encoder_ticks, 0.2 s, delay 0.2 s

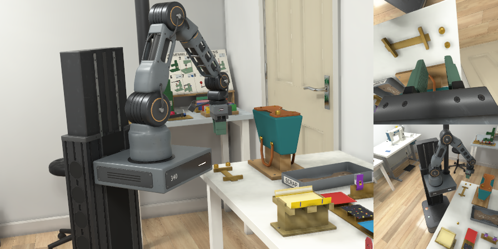R joints -80 15 126 -1 38 39, 126 350 150, 1 0 -100, -65 76 0, 34. Torso joints 502. Base. Camera 1114 -1377 543, -54 82 -18, 84 54 -6
1142,2221,3484,2039,2483,2496,34,502,0,0,2048

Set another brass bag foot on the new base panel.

1096,2385,3494,2045,2305,2140,34,502,0,0,2048
